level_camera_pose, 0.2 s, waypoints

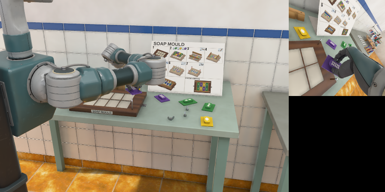R -59 550 1308, 3 100 -1, 88 -2 47, 21, tips 15 29 124, 24 65 125, 6 65 126, -10 42 57, -22 41 51. Base. Camera 669, 0 42 91, 100 1 0
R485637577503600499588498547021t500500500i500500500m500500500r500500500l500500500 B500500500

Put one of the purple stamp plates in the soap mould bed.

R474638579505600497598496521006t501516495i499494498m500491497
